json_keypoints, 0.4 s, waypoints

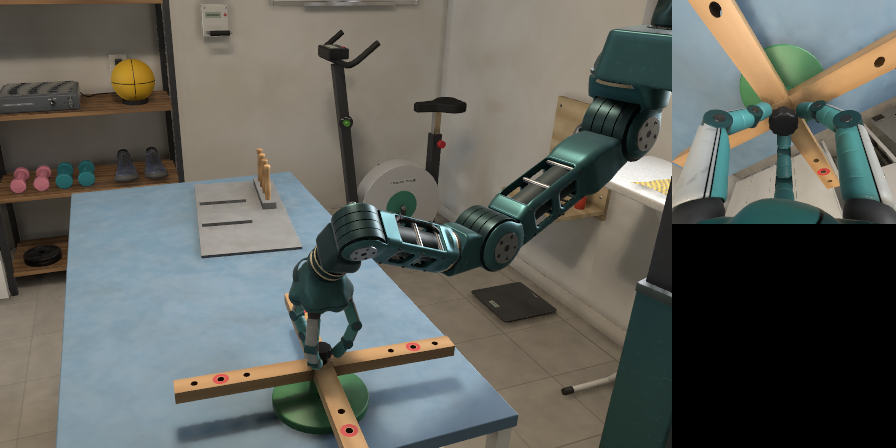R 176 578 100, 0 0 -100, -98 -17 0, 34, tips 0 -26 152, 22 13 152, -21 12 153. Base. Camera -493 1038 673, 74 -54 -40, -58 -81 2
{"arm": {"points": [175.9, 578.1, 220.4, 202.5, 582.4, 100.4, 149.5, 573.0, 100.4], "thumb": [0.0, -25.8, 152.5], "index": [21.9, 12.7, 151.9], "middle": [-21.2, 12.3, 152.7]}, "base": [0.0, 0.0, 0.000]}

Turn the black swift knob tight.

{"arm": {"points": [176.3, 577.8, 220.3, 190.1, 598.5, 100.3, 163.6, 556.0, 100.4], "thumb": [0.0, -22.5, 152.5], "index": [20.0, 11.3, 153.0], "middle": [-17.2, 9.8, 152.8]}}
